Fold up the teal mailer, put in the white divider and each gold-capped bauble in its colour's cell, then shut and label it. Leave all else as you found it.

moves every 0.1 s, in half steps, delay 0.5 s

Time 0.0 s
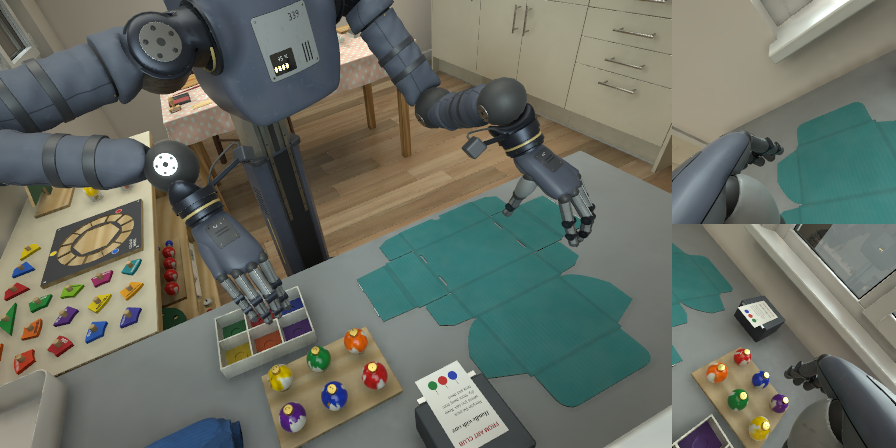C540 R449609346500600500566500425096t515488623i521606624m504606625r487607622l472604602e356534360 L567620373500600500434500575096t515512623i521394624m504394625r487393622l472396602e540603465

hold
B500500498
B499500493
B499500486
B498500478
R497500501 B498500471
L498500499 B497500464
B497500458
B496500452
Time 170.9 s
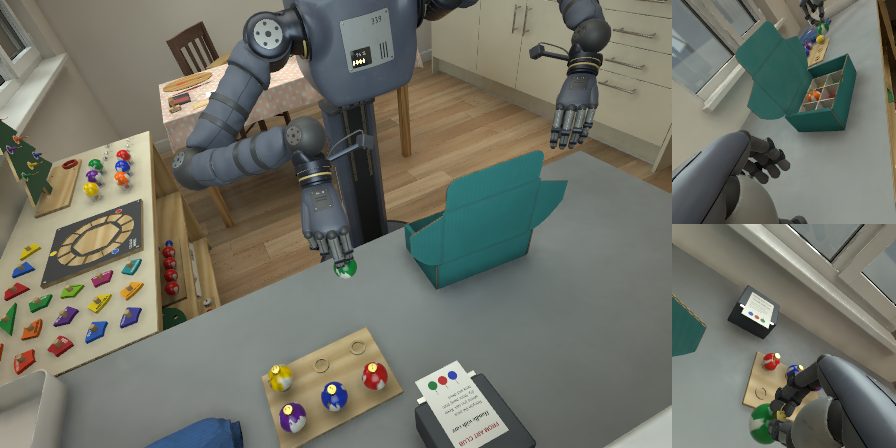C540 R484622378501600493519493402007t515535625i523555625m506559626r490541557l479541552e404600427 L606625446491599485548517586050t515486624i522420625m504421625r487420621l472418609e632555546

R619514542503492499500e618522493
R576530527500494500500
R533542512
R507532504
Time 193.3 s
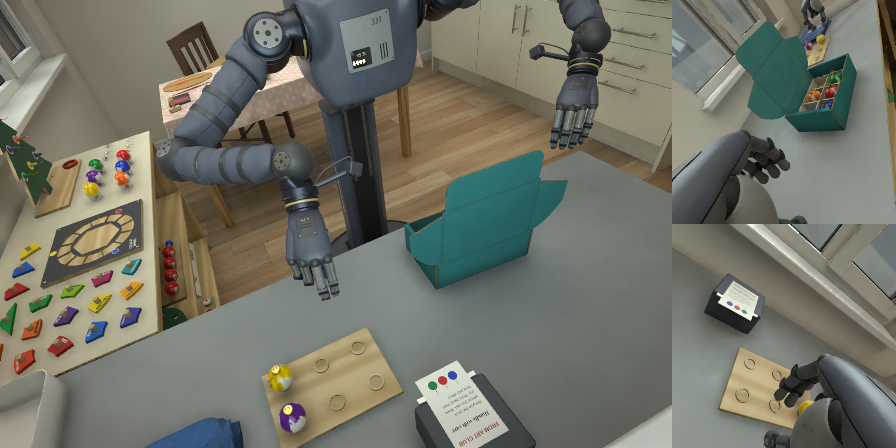C540 R467629355501599489510489401032t515523624i523570625m507571625r490540566l479539560e395589427 L607625446491598485548517586050t515486624i522420625m504421625r487420621l472418609e632555547

R485518480
hold
hold
hold
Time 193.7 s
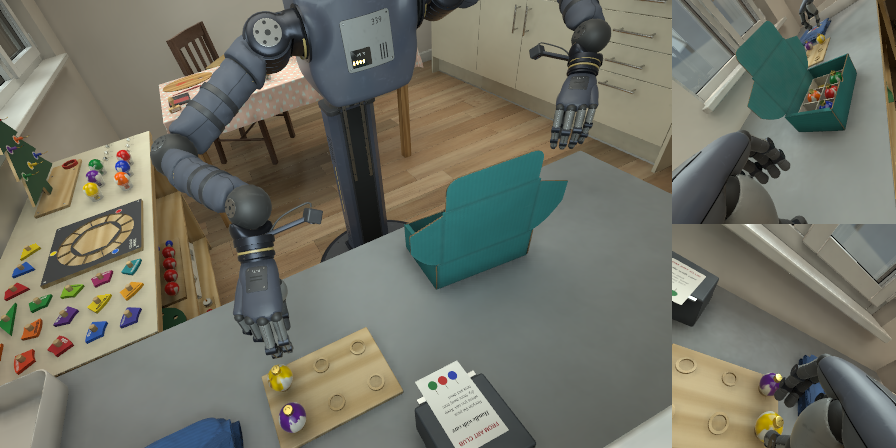C540 R450634334501599489506489401032t515523624i523570625m507571625r490540566l479539560e396588426 L606625446491598485548517586050t515486624i522420625m504421625r487420621l472418609e632555547

hold
hold
R500518500t500505500i500496500m500495500
R499534502
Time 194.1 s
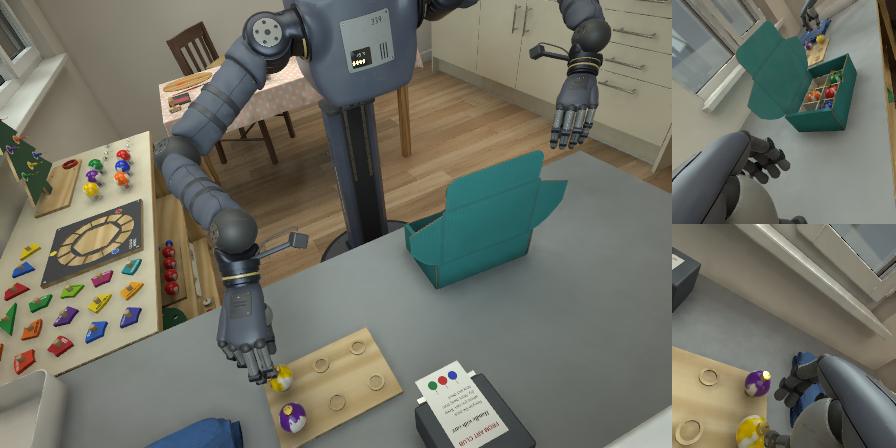C540 R447637330501599487506487401032t515523624i523570625m507571625r490540566l479539560e396589425 L607625446491598485548517586050t515486624i522420625m504421625r487420621l472418609e632555547

R498540503t500505500i500496500m500495500
R499536502t500504500i500496500m500495500
R501524503t500504500i500496500m500495500
Rt500504500i500496500m500495500
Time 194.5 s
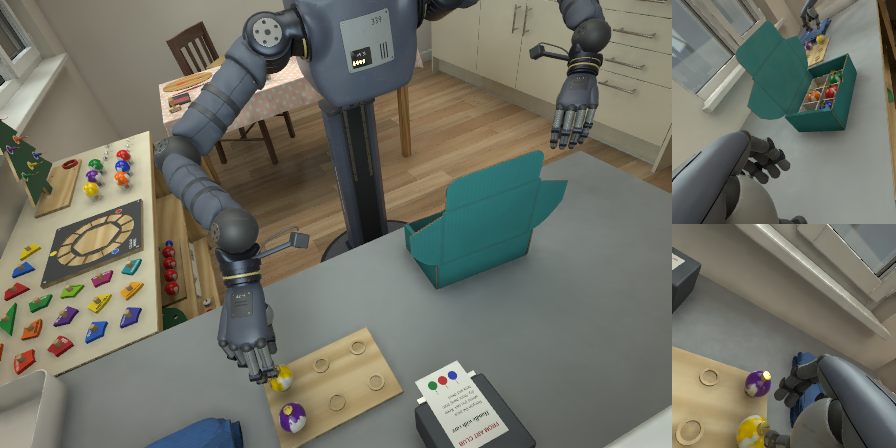C540 R447638330501599487506487401030t515525624i523569625m507570625r490540566l479539560e397589425 L607625446491598485548517586050t515486624i522420625m504421625r487420621l472418609e632555547

Rt500504500i500496500m500495500
Rt500504500i500496500m500495500
Rt500505500i500496500m500499500
Rt500501499i500496500
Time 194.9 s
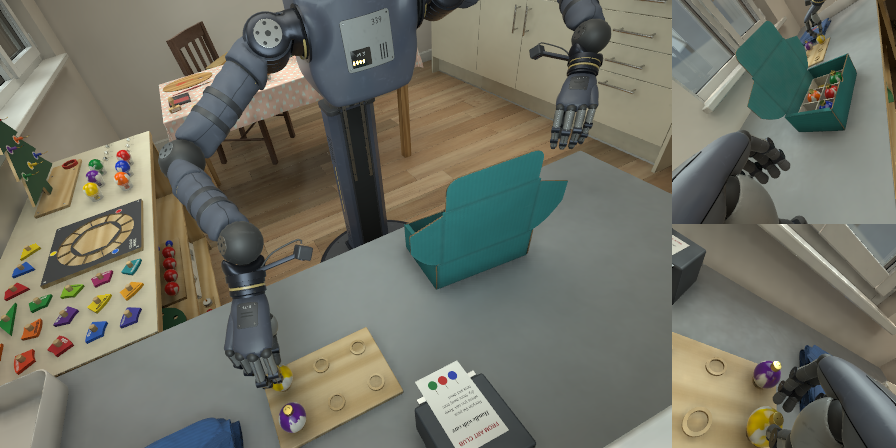C540 R447645331501599488506488401017t515531624i523564625m507562625r490540566l479539560e398592426 L606625446491598485548517586050t515486624i522420625m504421625r487420621l472418609e632555547

Rt500500499i500496500
Ri500495500
Ri500495500
R500498500t500505499i500499499m500497499
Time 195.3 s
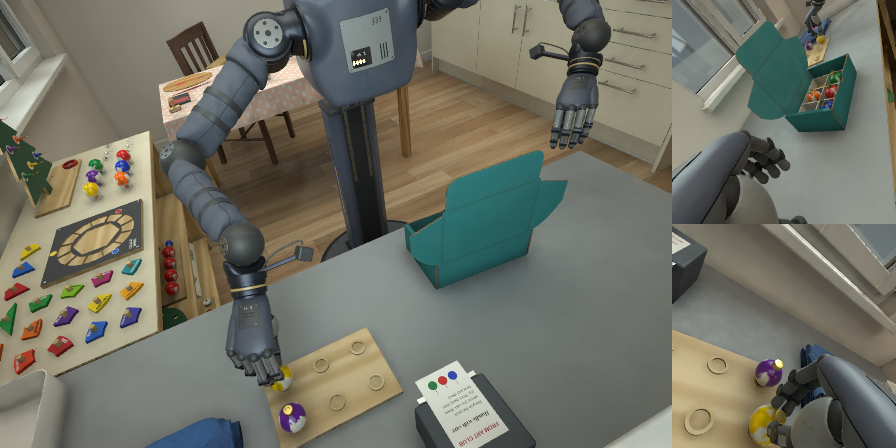C540 R447645331501599487506487401011t515533625i523559625m507559626r490540566l479539560e397592426 L607625446491598485548517586050t515486624i522420625m504421625r487420621l472418609e632555547

R500478500t501511497i499498498m499495498r500500498l500500498
R500454500t501515496i499497498m499494497r500500497
R502424501t501511497r500500497l501500497
R509406511t500507498i499497499m500495498r500500497e484460492
